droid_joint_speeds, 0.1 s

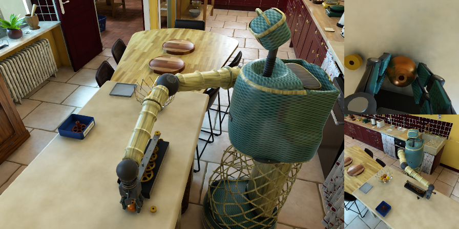R joints 103 -19 65 58 117 73 0, 735 404 28, 1 0 -100, 94 -34 1, 54. Torso joints 641. Base. Camera 615 1070 1037, -7 -79 -61, -100 9 0

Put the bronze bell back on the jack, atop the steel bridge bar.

[0.23, 0.05, 0.14, 0.03, 0.13, 0.19, -0.03, 0.60, 0.008, 0.000, 0.000, 0.00]
